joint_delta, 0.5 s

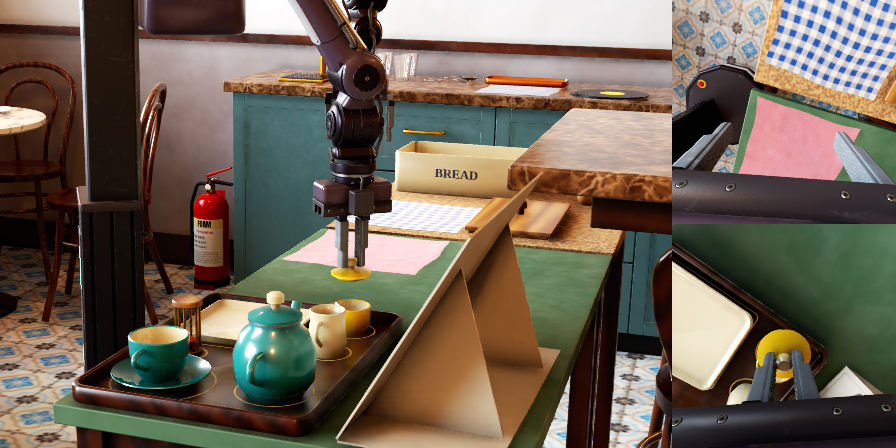R joints 27 100 -82 107 -34 -5 -2, 221 -503 110, 0 0 -100, 99 12 0, 17. L joints 92 30 -115 109 -66 -6 55, 401 105 203, 0 0 -100, 93 -37 0, 110. Torso joints 900. Base. Camera -216 -2091 557, 24 94 -23, 97 -25 1

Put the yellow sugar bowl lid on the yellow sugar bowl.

R474464476404550543459483 L500501500500500500499500 B500500500
